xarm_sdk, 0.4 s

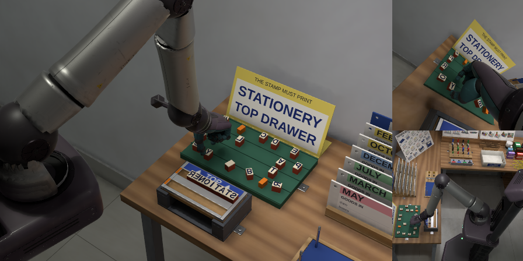R 530 71 44, 0 0 -100, 96 28 0, 18, tips 15 24 124, 15 70 126, 7 43 74, -10 40 66, -22 39 60. Base. Camera -167 -778 1087, 46 59 -67, 77 -63 -3
arm.set_servo_cartesian([530.4, 70.7, 43.8, -179.9, 0.0, 106.5])
arm.set_gripper_position(159)
arm.move_thumb(15.5, 23.7, 124.3)
arm.move_index(15.5, 70.2, 125.7)
arm.move_middle(6.5, 43.0, 73.7)
arm.move_ring(-9.8, 40.5, 66.2)
arm.move_little(-21.6, 39.5, 59.5)
base.move(0.0, 0.0, 0.0)

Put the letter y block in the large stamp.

arm.set_servo_cartesian([531.0, 70.3, 41.1, -180.0, 0.1, 106.5])
arm.move_thumb(15.4, 23.8, 124.3)
arm.move_index(15.4, 70.1, 125.7)
arm.move_middle(6.5, 42.9, 73.2)
arm.move_ring(-9.8, 40.5, 66.3)
arm.move_little(-21.1, 39.5, 58.9)
base.move(0.0, 0.1, 0.0)
